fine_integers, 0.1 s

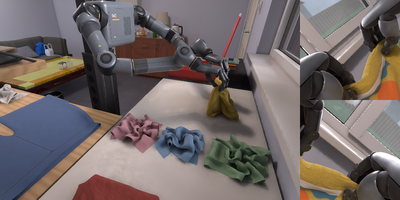R 750 -92 899, 42 3 -90, 90 10 43, 1, tips 18 45 120, 25 62 125, 6 63 125, -13 57 122. L 727 37 903, 38 -19 -91, -83 37 -42, 2, tips 18 -43 121, 25 -62 125, 6 -61 124, -13 -54 121. Base. Camera 840 -844 1199, -46 75 -47, 85 52 0
75041,-9152,89882,18779,20818,4551,103,1841,4524,11963,2490,6246,12472,560,6308,12476,-1344,5690,12152,72748,3670,90297,-15573,24104,-5507,193,1831,-4284,12080,2485,-6198,12506,560,-6055,12433,-1323,-5440,12079,0,0,0

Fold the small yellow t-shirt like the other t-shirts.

73383,-9352,88372,18724,20721,4796,0,2141,6813,10729,2292,4058,11564,560,5124,11965,-1359,5644,12137,71091,3446,88788,-15495,23984,-5729,0,2158,-6875,10638,2287,-3910,11560,560,-4963,11928,-1346,-5492,12067,-2,0,-2
